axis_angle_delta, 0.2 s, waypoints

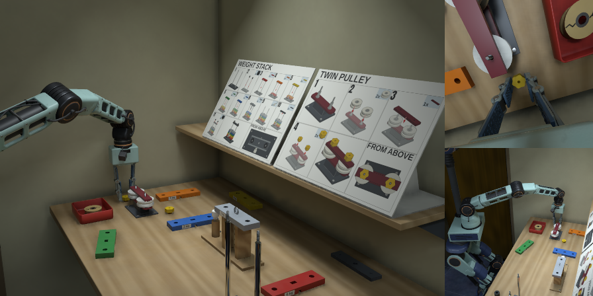R 679 168 26, 0 0 -100, -92 39 0, 30. Camera -325 -1220 628, 72 65 -25, 67 -74 0

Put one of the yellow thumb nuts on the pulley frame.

position: 0.0 0.0 0.0; gripper: 1.6
